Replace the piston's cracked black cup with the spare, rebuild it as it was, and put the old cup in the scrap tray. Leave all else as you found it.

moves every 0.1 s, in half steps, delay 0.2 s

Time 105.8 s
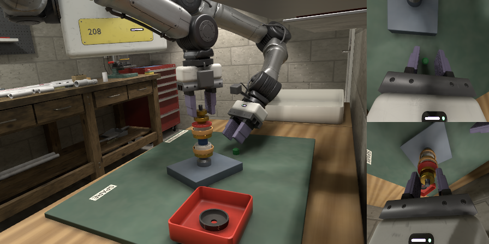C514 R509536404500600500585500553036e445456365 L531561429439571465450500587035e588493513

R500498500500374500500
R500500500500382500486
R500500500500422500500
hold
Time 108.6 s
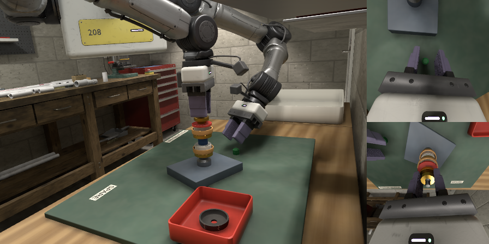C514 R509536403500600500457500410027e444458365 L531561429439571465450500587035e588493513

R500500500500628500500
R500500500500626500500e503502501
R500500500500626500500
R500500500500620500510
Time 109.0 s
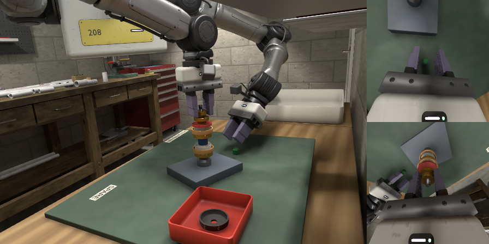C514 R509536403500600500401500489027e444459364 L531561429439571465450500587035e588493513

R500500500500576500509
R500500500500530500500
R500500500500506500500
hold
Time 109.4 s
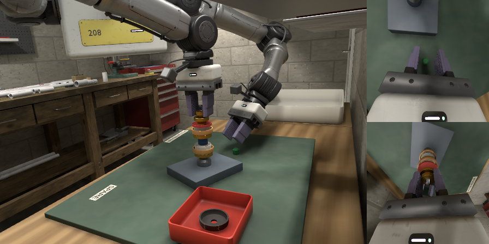C514 R509536403500600500414500551027e444459364 L531561429439571465450500587035e588493513

hold
hold
hold
R500500500500450500500
R500500500500400500500
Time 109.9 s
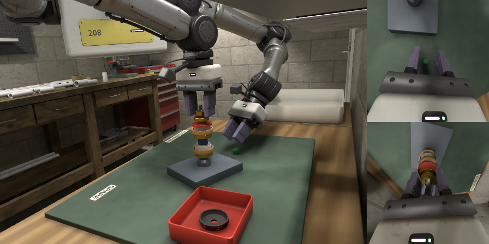C514 R509536403500600500416500554036e444459364 L531561429439571465450500587035e588493513

R500500500500374500500
R500500500500372500500e505490502
R500500500500372500500
R500498500500374500500
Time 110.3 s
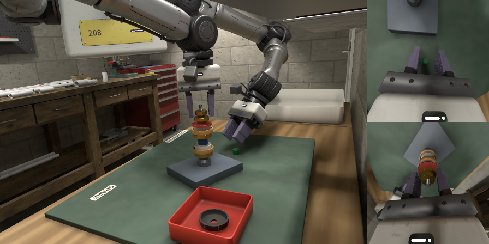C514 R509536403500600500402500478036e444458365 L531561429439571465450500587035e588493513

R501500502500374500500
R501500502500374500500
R500500500500374500500
R500500500500372500500e500492500
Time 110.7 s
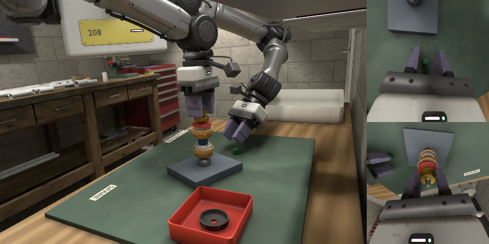C514 R509536404500600500446500416036e444458365 L531561429439571465450500587035e588493513

R500500500500372500500
R500500500500372500500
R499500498500374500500
R499500498500374500500
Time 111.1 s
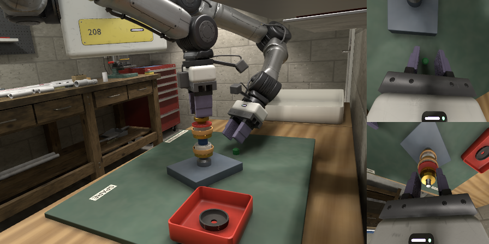C514 R509536404500600500543500410036e445457365 L531561429439571465450500587035e588493513

R500500500500374500500
R500500500500372500500
R500500500500374500500
R500500500500374500500e506492504
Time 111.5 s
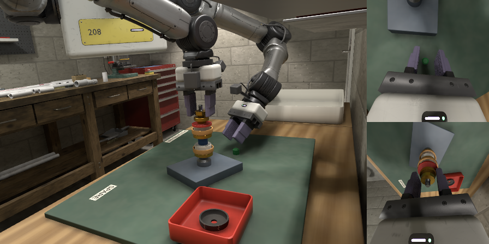C514 R509536403500600500594500466036e445457365 L531561429439571465450500587035e588493513

R500500500500372500500
R500500500500372500500 L500502500
R500498500500374500500 L500508500
R500500500500374500500 L500520500
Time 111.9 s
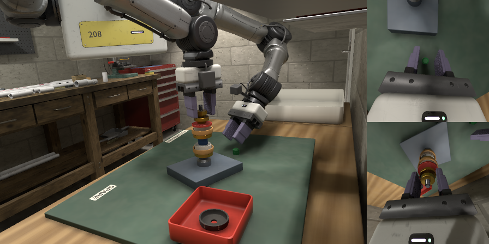C514 R509536404500600500585500553036e445456365 L531561429439571465450500587035e588493513

R500500500500374500500 L500530500
R500500500500382500500e503496501 L500534500500500500489
R500500500498422501500 L500530500
R500500500498466501481 L500522500500500500465
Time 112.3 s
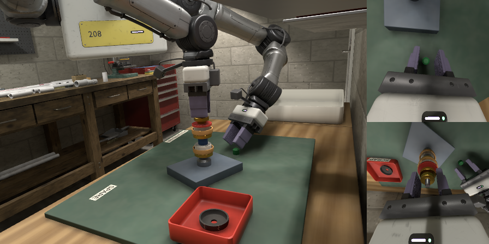C514 R509536404500600500512500599036e445456365 L531566429439571465450500587035e587496513

L500514500
hold
hold
hold
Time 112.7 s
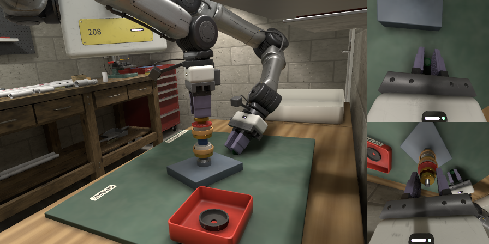C514 R509536404500600500487500599032e445455365 L531570429438571465450500587018e585499513

hold
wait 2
R501500502502542499500
R501500502502586499500
R501500502500606500500
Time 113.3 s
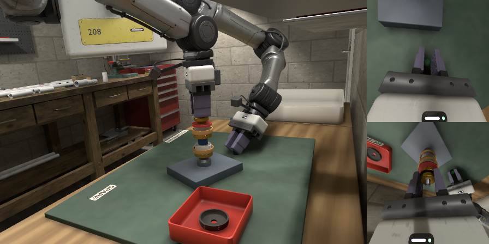C514 R509536403500600499487501599028e445455365 L531570429439571465450500587018e585499513

R500500500500608500500e497498499
R500500500500608500500
R500500500500608500500
R500500500500606500500
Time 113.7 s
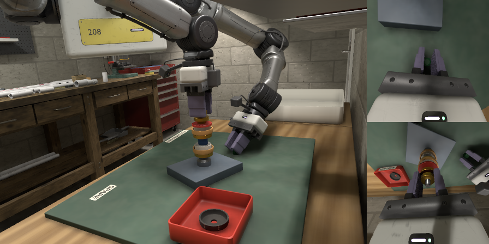C514 R509536403500600500552500586027e445456365 L531570429439571465450500587018e585499513

R500500500500608500500
R500500500500608500500e500496500
R500500500500608500500
R500500500500606500500
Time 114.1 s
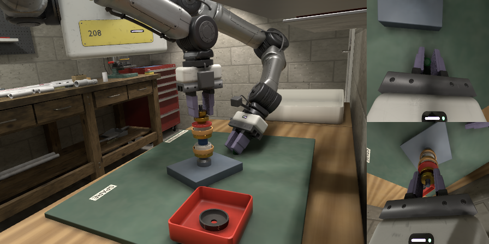C514 R509536403500600500596500527027e445457365 L531570429439571465450500587018e585499513

R500500500500608500500
R500500500500608500500
R500500500500608500500
R500500500500608500500
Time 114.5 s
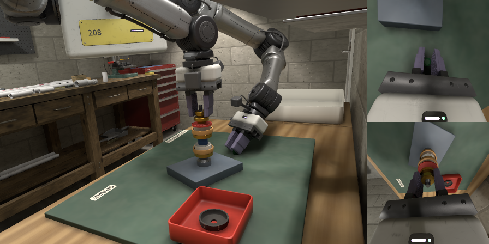C514 R509536403500600500588500452027e445457365 L531570429439571465450500587018e585499513

R500500500500604500500e500498500
R500500500500586500500
R500500500500568500500
R500500500500558500500
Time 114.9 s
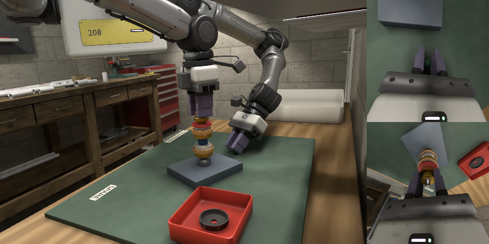C514 R509536403500600500524500403027e445457365 L531570429439571465450500587018e585499513

R500500500500556500500
R500500500500556500500
R500500500500556500500
R500500500500554500500
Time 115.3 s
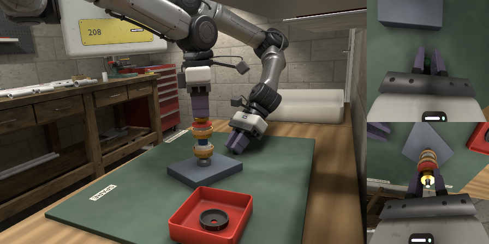C514 R509536403500600500487500401027e444457365 L531570429439571465450500587018e585499513

R500500500500552500500
R500500500500542500500e502496499
R501500502500528500500
R501500502500522500500
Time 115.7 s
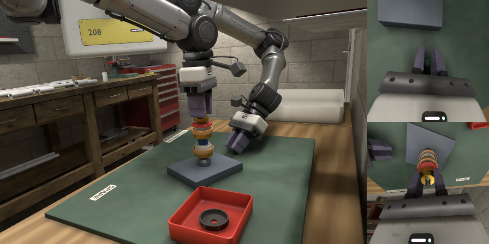C514 R509536403500600500448500415027e444458365 L531570429439571465450500587018e585499513

R501500502500520500500
R500500500500494500500
hold
hold
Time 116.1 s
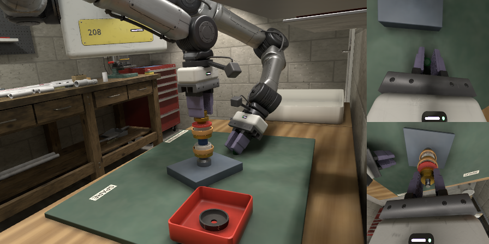C514 R509536403500600500437500422027e444458365 L531570429439571465450500587018e585499513

hold
hold
R500500500500520500500
R500500500500542500500
R500500500500556500500
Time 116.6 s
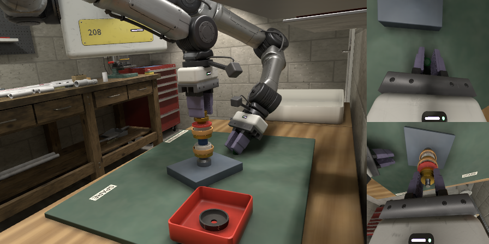C514 R509536403500600500441500419027e444458365 L531570429439571465450500587018e585499513

R500500500500558500500
R500500500500560500500
R500500500500556500500
R500500500500538500500
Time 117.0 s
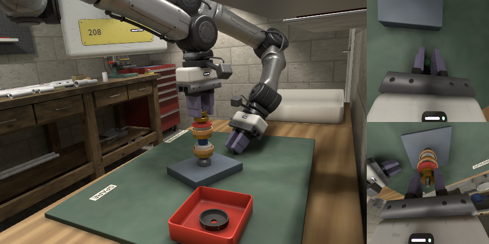C514 R509536403500600500419500442027e444458365 L531570429439571465450500587018e585499513

hold
hold
hold
R500500500500504500514
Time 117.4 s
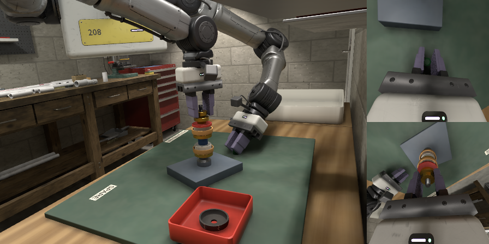C514 R509536403500600500407500463028e444459364 L531570429439571465450500587018e585499513

hold
hold
hold
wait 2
R500492500 L500494500
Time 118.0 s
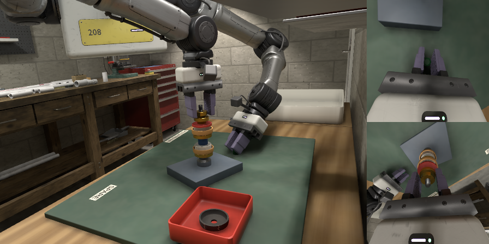C514 R509536403500600500407500465039e444459364 L531570429439571465450500587018e585499513

R500478500 L500482500
R499456498 L499458498
R498436494e487454494 L499432496
R484438485e474452488 L493412492
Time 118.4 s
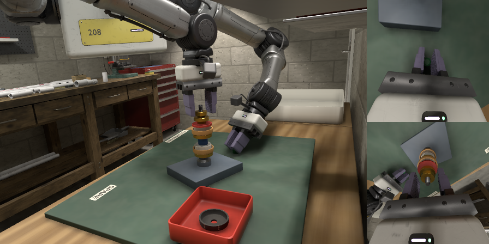C514 R509533403500600500406500465042e443456364 L531567429439571465450500587018e586496513

R462462465 L486404484
R437488449 L473404474
R421502435 L465406464
R414508427 L463410458
